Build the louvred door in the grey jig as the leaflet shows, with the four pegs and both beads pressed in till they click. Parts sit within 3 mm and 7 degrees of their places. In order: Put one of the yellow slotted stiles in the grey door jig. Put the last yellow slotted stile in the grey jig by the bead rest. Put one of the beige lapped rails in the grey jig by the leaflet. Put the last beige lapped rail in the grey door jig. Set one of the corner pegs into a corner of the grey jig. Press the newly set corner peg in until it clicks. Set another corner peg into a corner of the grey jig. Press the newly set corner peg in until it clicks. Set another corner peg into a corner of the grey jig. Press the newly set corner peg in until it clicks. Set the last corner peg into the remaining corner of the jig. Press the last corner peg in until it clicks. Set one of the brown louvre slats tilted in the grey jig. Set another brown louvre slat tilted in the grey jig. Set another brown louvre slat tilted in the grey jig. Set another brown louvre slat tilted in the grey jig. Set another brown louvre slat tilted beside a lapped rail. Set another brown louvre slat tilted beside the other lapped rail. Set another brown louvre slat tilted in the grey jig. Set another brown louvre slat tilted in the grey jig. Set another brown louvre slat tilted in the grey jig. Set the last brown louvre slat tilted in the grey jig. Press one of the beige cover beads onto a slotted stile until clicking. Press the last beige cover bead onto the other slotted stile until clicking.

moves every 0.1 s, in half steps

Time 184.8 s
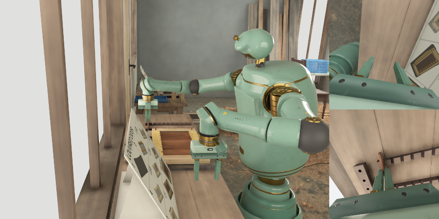C515 R476630655499600500600501508005e547582676 L537620469500600500400500493056e595563427

R503466496500502500500
R514450480497510495500
R528444463492522490500
R544454441489536486500
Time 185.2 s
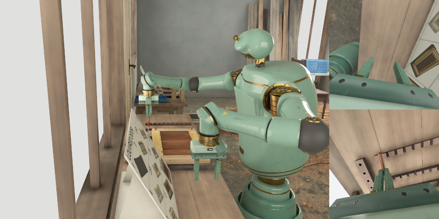C515 R479621651502600497600498500005e546577677 L537620469500600500400500493056e595563427

R555474425485546481500
R559488416482550478500
R559492414480550478500
R559492414480552478500
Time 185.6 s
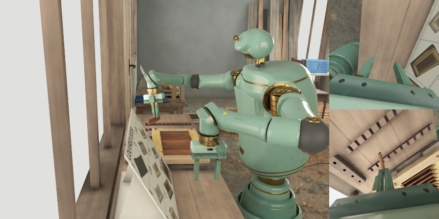C515 R490617634512598483593483467005e547574679 L537620469500600500400500493056e595563427

R560492412482552478500
R560492410482552478500
R560492412479552480500e513516509
R558492411479552480500
